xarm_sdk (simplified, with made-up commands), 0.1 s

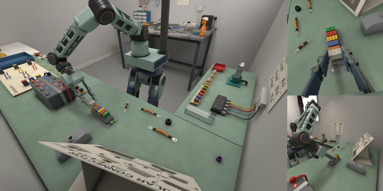R 537 43 949, 0 71 -71, 100 0 0, 34. Base. Camera 779 624 1406, -60 -49 -62, -61 79 -4
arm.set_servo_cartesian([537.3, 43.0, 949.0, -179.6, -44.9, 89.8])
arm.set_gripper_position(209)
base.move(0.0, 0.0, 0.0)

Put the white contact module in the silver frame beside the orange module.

arm.set_servo_cartesian([537.6, 43.8, 947.9, -179.9, -44.7, 89.7])
arm.set_gripper_position(142)
base.move(-0.1, 0.1, 0.0)
